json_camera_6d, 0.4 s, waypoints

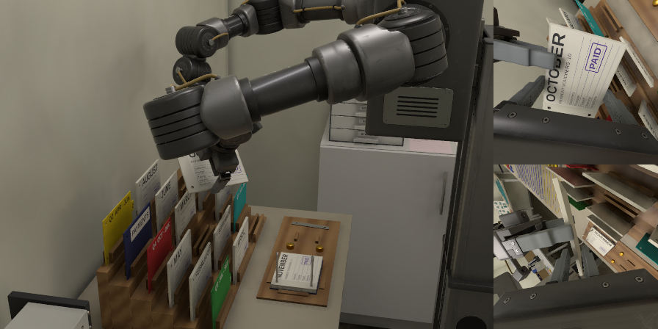R -68 -42 1485, 32 88 -35, -30 44 85, 22. L -88 6 1446, -30 44 85, 32 88 -34, 104. Base. Camera 830, 0 -92 -38
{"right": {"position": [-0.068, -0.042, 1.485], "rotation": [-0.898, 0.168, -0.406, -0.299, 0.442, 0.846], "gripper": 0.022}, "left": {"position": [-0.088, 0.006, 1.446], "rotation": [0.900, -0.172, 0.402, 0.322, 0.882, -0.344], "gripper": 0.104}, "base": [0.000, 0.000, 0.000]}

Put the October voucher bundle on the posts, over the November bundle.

{"right": {"position": [-0.071, -0.048, 1.488], "rotation": [-0.898, 0.168, -0.407, -0.300, 0.444, 0.845], "gripper": 0.028}, "left": {"position": [-0.085, 0.008, 1.446], "rotation": [0.895, -0.178, 0.408, 0.333, 0.877, -0.347], "gripper": 0.096}, "base": [0.000, 0.000, 0.000]}
